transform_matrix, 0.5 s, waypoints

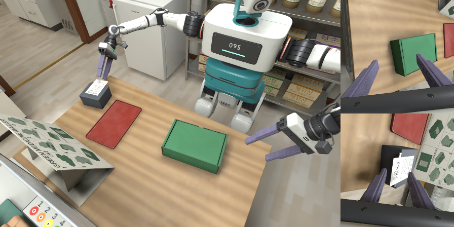R 379 -623 898, 80 19 -58, 56 14 82, 50. L 467 237 1001, 21 -55 -81, 11 -81 58, 90. Base. Camera 904 176 1620, -52 -36 -77, -53 85 -4
right matrix: -0.232 0.560 0.796 0.379 0.973 0.137 0.187 -0.623 -0.004 0.817 -0.576 0.898; gripper: 0.050
left matrix: 0.971 0.110 0.214 0.467 0.213 -0.807 -0.551 0.237 0.113 0.580 -0.807 1.001; gripper: 0.090
base: 0.000 0.000 0.000

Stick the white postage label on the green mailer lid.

right matrix: -0.229 0.560 0.796 0.394 0.973 0.136 0.185 -0.620 -0.005 0.817 -0.577 0.888
left matrix: 0.971 0.108 0.212 0.467 0.211 -0.807 -0.552 0.237 0.112 0.581 -0.806 1.001
